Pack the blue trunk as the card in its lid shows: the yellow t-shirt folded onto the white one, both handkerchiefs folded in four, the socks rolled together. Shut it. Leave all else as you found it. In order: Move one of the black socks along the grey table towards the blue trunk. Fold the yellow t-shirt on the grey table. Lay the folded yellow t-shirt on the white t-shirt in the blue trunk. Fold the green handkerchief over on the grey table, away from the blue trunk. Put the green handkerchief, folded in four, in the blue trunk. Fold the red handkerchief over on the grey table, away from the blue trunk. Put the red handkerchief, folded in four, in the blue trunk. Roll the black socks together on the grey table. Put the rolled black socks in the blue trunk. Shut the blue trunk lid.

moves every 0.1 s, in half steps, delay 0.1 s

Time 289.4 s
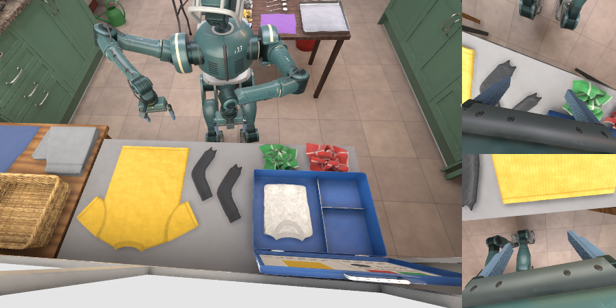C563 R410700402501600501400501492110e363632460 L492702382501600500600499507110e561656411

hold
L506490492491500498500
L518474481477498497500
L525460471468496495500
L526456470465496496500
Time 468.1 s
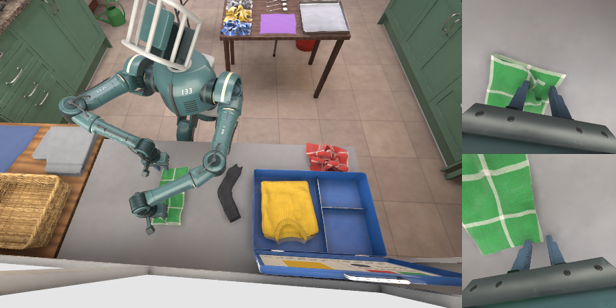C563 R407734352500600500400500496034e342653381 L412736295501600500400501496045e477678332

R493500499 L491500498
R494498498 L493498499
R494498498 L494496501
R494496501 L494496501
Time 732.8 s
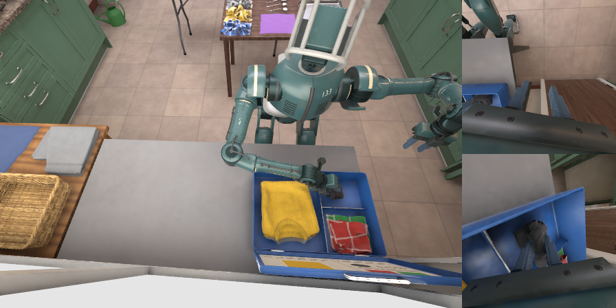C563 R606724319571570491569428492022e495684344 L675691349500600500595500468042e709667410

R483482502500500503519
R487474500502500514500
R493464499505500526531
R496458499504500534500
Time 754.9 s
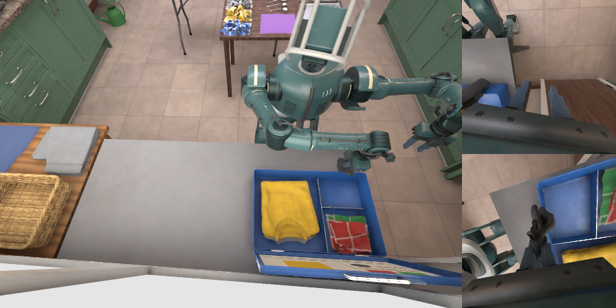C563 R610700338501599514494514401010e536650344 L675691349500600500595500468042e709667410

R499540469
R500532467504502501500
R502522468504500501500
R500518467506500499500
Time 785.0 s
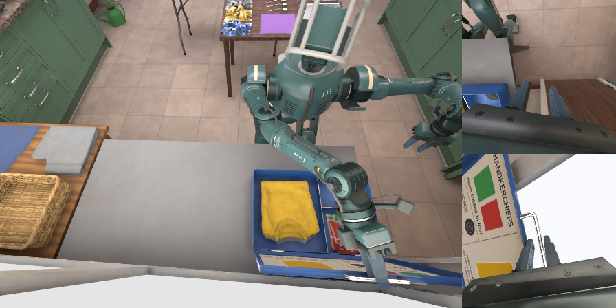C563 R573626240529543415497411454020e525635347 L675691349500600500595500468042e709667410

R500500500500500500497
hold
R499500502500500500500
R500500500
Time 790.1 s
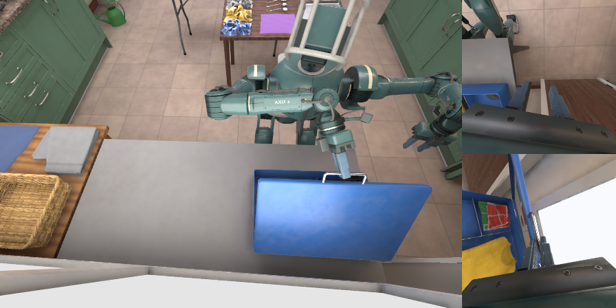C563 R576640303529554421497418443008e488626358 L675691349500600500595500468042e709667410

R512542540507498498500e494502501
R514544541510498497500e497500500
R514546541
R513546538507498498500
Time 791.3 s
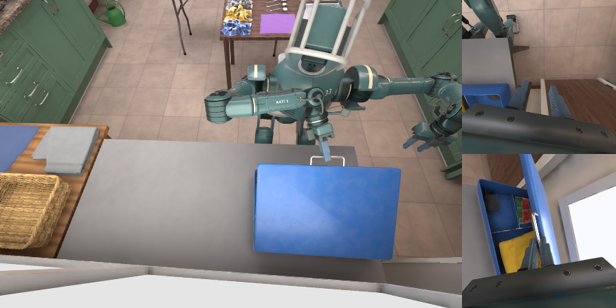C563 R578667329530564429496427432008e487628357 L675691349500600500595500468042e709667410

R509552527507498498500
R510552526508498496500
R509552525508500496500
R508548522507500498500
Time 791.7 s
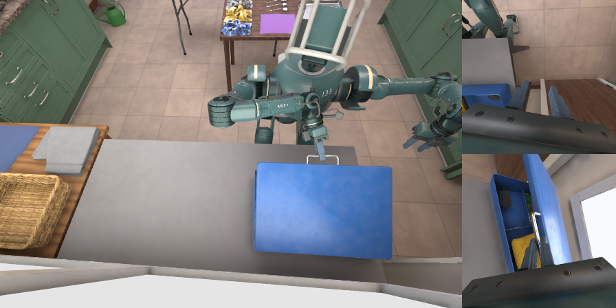C563 R578680335530568433496430428008e490632353 L675691349500600500595500468042e709667410

R508548519507500498500
R506546518507498498500
R508546516507498498500e513518487
R507542513507500498500e511516489
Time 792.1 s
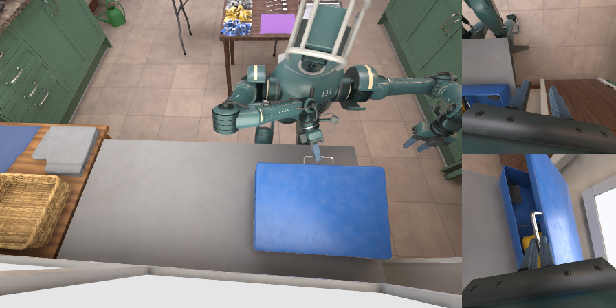C563 R579690339530571436496434425008e493636350 L675691349500600500595500468042e709667410

R507538511507500498500e511518489
R507534511
R507532508505500496500
R507530508
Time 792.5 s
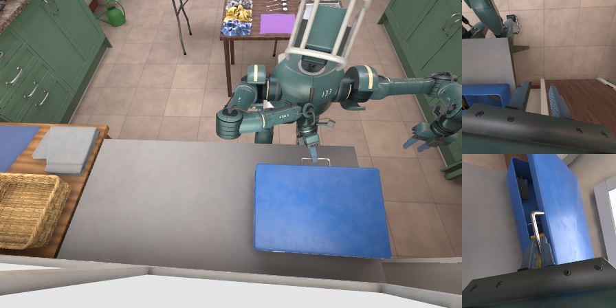C563 R579698341530573438496436423008e495640348 L675691349500600500595500468042e709667410

R506524505504498498500
R506522505504498498500
R506520505504500498500
R506520505504500498500
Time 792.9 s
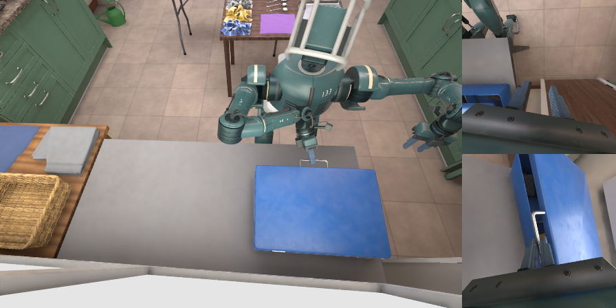C563 R579703342530574440496438421008e496643347 L675691349500600500595500468042e709667410

R506514502
R506512502502500497500
R506510502
R506508502502500497500
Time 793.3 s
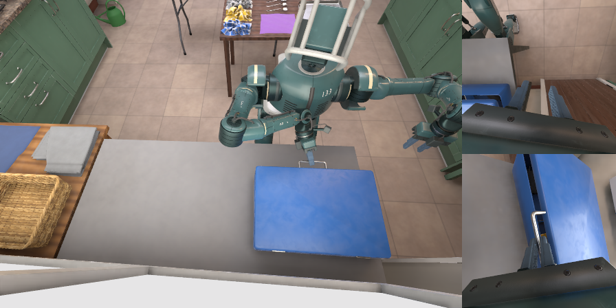C563 R579708343530576442496440420008e497646345 L675691349500600500595500468042e709667410

R506504502
R506502502
hold
hold
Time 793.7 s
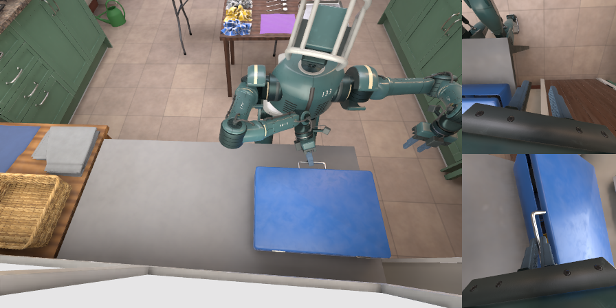C563 R579709343530576442495441420007e497647345 L675691349500600500595500468042e709667410

hold
R506498502
R506502502
R506504502
R506504502
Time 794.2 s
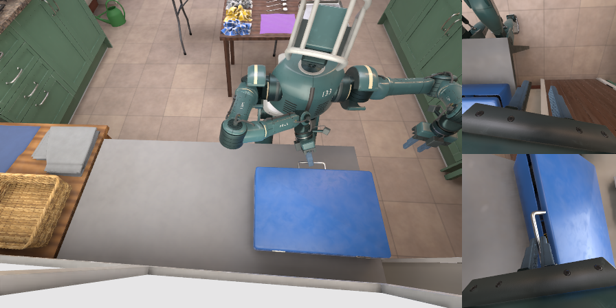C563 R579710343530576442495441420007e497647345 L675691349500600500595500468042e709667410

R506504502
R504504501
R504504501
R504504501
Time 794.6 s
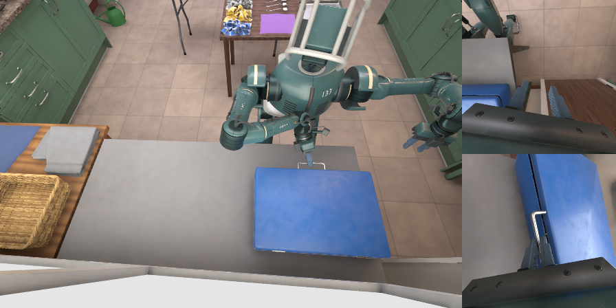C563 R579712343530576442496441420007e497648344 L675691349500600500595500468042e709667410

R504504501
R504504501
R504504501
R504506501
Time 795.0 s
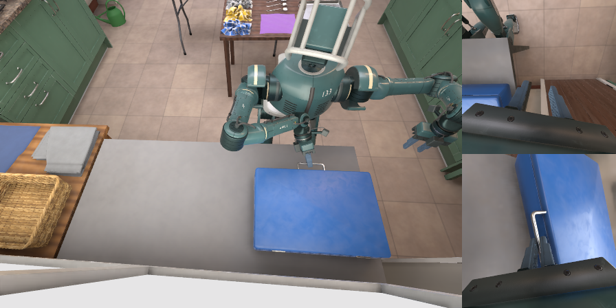C563 R579713343530576442496441420007e498650344 L675691349500600500595500468042e709667410

R504506501
R504510501
R504512501
R500500500500500500500
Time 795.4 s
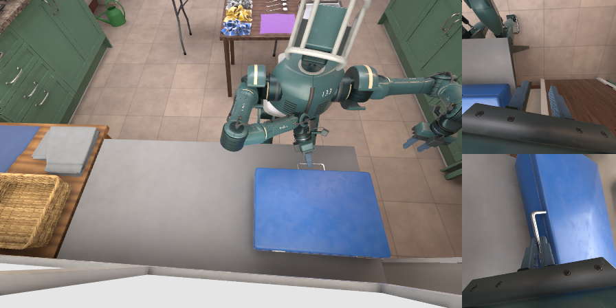C563 R579713343530575441495440420007e498650344 L675691349500600500595500468042e709667410

R503500500503500500500
hold
hold
hold
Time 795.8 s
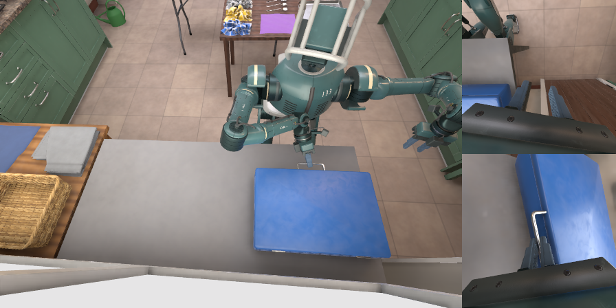C563 R579713343530576442496440420007e498650344 L675691349500600500595500468042e709667410

hold
R504500501501500498512
hold
hold
hold
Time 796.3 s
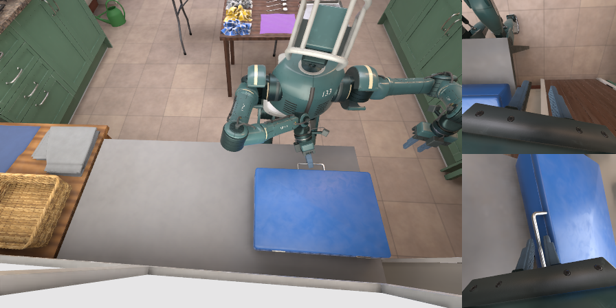C563 R579713343531576443495441419019e498650344 L675691349500600500595500468042e709667410

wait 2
R498494506
R495488509
R493484512
R493484512
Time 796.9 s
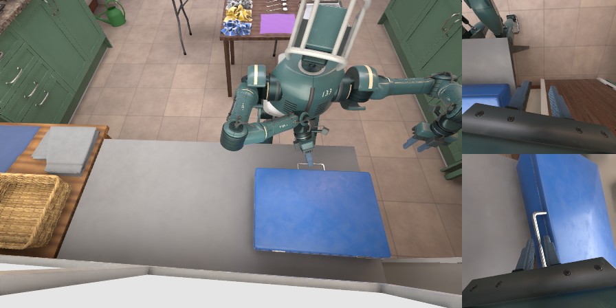C563 R579711345531576443495441419019e497649344 L675691349500600500595500468042e709667410

R494484511
R491482511501500498510
R481476508506502502500
R469468507512504504519
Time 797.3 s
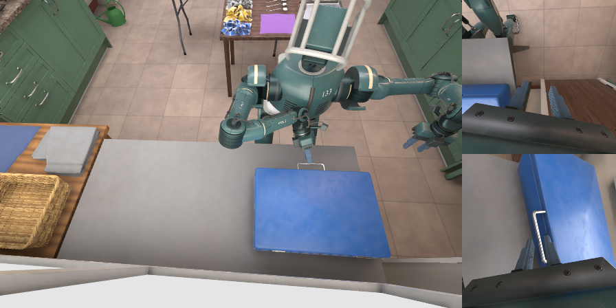C563 R577708347531576443495441419026e496647345 L675691349500600500595500468042e709667410

R464462507514504505500
R461462508515504504512
R462462506514504505500
R462462506514506505516
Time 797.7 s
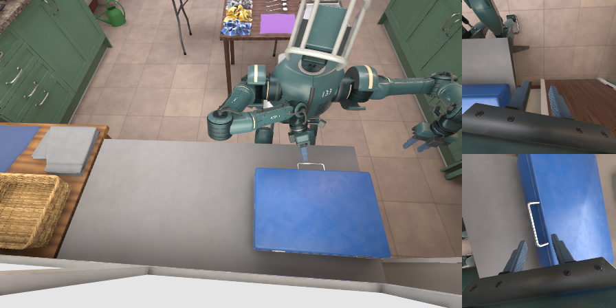C563 R568699349526583451494450413050e484641352 L675691349500600500595500468042e709667410

R454464507512506507500
R443468511510504510521
R437470512507504511500
R439468510507506511521e450486545
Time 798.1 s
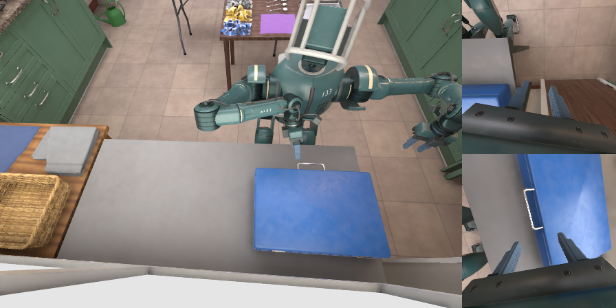C563 R557692351519588456494456410080e474638359 L675691349500600500595500468042e709667410

R437468509509506512500e450488548
R439468510509506512521
R437470512507506511500
R441472510508506509500
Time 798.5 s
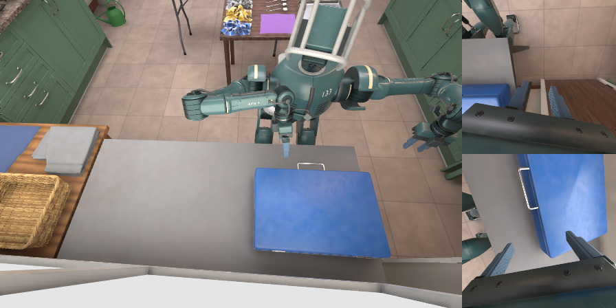C563 R544685353510591461494461408110e464637369 L675691349500600500595500468042e709667410

R462482506505502506500
R486494502
hold
hold
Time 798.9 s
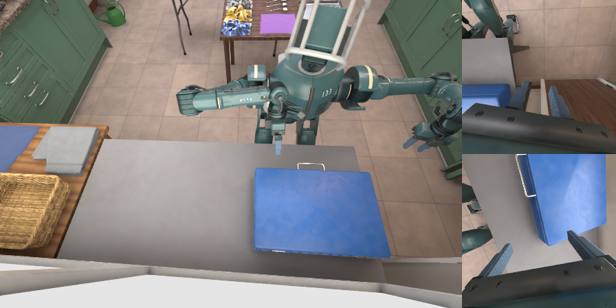C563 R540683354508592463494463407110e460638373 L675691349500600500595500468042e709667410

hold
hold
hold
hold
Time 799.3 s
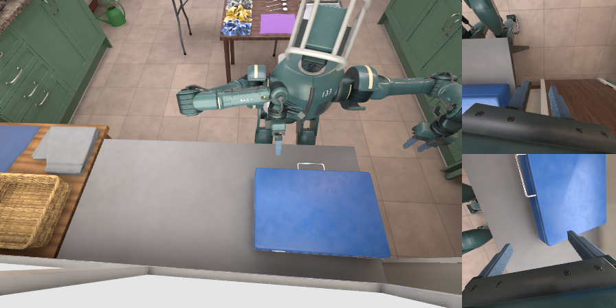C563 R540683354508592463494463407110e460638373 L675691349500600500595500468042e709667410

hold
hold
hold
hold
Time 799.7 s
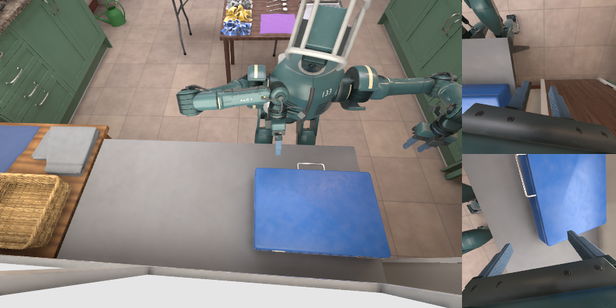C563 R540683354508592463494463407110e460638373 L675691349500600500595500468042e709667410

done
